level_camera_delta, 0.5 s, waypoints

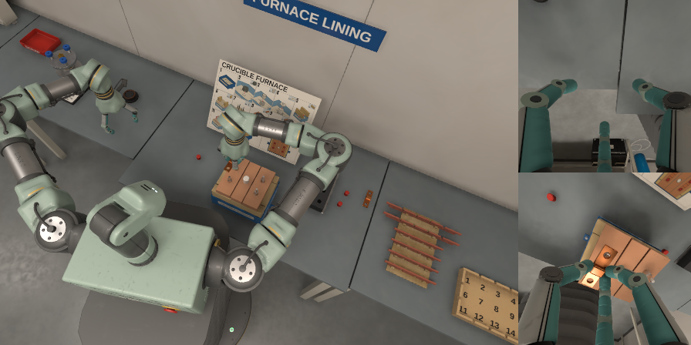R -28 965 525, 0 100 0, 88 0 -48, 14, tips 0 -27 147, 7 6 148, -8 5 147. L -465 1012 714, 0 100 0, 99 0 10, 90, tips 0 54 147, 46 -27 147, -46 -27 147. Base. Camera 1953, 5 89 45, 100 -6 0

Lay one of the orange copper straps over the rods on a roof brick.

R504502478500493500486t500514494i497490496m502491497 L500500500500500500501t500501500i500500500m500500500 B500500500
